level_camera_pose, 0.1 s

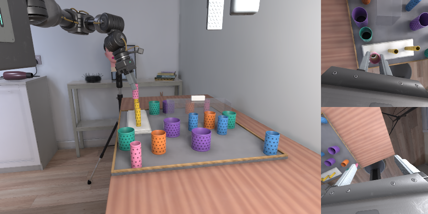R 71 -41 235, 0 100 0, -6 0 -100, 110. L -115 150 877, 37 93 -6, -19 1 -98, 26. Camera 1094, 0 27 96, 100 1 0
R518490309500600500494500400110 L471537469537593494481501402026

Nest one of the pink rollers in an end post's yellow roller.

L471545469537593493481501402024
